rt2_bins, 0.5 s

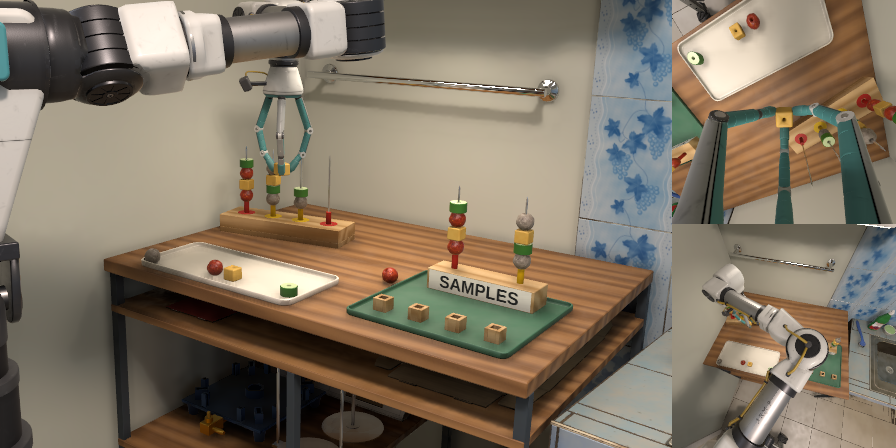R 358 -685 187, 0 1 -100, 81 -59 0, 24, tips 0 -19 199, 17 10 199, -14 9 199. Base. Camera -1031 156 501, 79 -56 -26, -57 -82 2

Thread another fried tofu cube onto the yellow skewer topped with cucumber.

0 165 88 145 127 130 200 242 128 129 128 126 128 128 129 127 127 128 128 128
